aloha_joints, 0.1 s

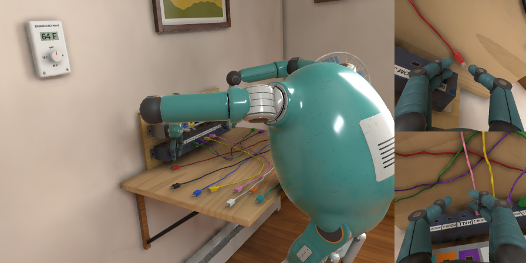R joints 106 50 -79 90 91 -78 -34, 556 -88 109, 11 7 -99, -13 99 6, 30, tips 0 -24 145, 12 23 146, -12 23 146. L joints 89 71 -70 103 81 -82 6, 524 263 67, 12 6 -99, -67 75 -3, 29, tips 0 24 146, 12 -22 147, -12 -22 146. Torso joints 432. Base. Camera -639 984 553, 78 -57 -27, -61 -79 -9
[1.546, 1.231, -1.216, 1.799, 1.422, -1.433, 0.097, 0.23, 0.000, 0.024, 0.146, 0.012, -0.022, 0.147, -0.012, -0.022, 0.146, 1.845, 0.875, -1.376, 1.572, 1.585, -1.367, -0.591, 0.24, 0.000, -0.024, 0.145, 0.012, 0.023, 0.146, -0.012, 0.023, 0.146, 0.432, 0.000, 0.000, 0.000]

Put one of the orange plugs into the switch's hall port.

[1.551, 1.223, -1.216, 1.779, 1.427, -1.439, 0.094, 0.24, 0.000, 0.025, 0.146, 0.012, -0.023, 0.147, -0.012, -0.026, 0.147, 1.836, 0.997, -1.406, 1.726, 1.584, -1.347, -0.410, 0.24, 0.000, -0.025, 0.145, 0.012, 0.023, 0.147, -0.012, 0.023, 0.146, 0.431, 0.000, 0.000, 0.000]
